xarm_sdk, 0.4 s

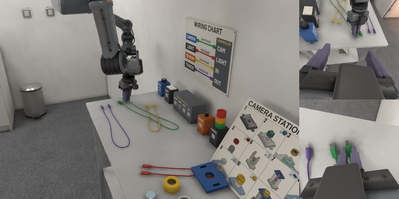R 235 27 25, -6 22 -97, 96 28 1, 13. L 336 209 180, -26 -79 -56, -95 31 0, 94. Base. Camera -268 -1335 685, 39 82 -42, 90 -44 -1
right.set_servo_cartesian([235.1, 27.4, 24.6, 179.6, -12.9, 106.3])
right.set_gripper_position(116)
left.set_servo_cartesian([336.1, 209.2, 179.5, 179.9, -55.9, -108.2])
left.set_gripper_position(850)
base.move(0.0, 0.0, 0.0)

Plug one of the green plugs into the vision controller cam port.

right.set_servo_cartesian([256.7, -17.9, 102.5, 180.0, -15.6, 87.1])
right.set_gripper_position(2)
left.set_servo_cartesian([336.5, 134.7, 170.6, 179.2, -65.7, -109.7])
left.set_gripper_position(469)
